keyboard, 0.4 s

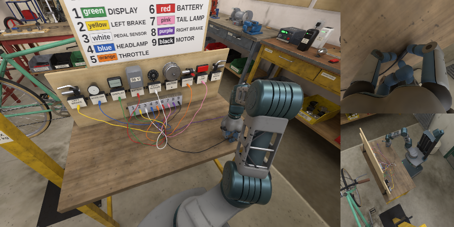R 327 650 488, 7 99 -10, 47 -12 -87, 12, tips 0 -16 158, 46 0 157, 0 16 158, 23 0 98. Base. Head -27 43. Camera 671, 0 69 73, 100 0 0

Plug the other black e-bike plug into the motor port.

> x10 thumb 0 5 0 middle 0 -4 -2
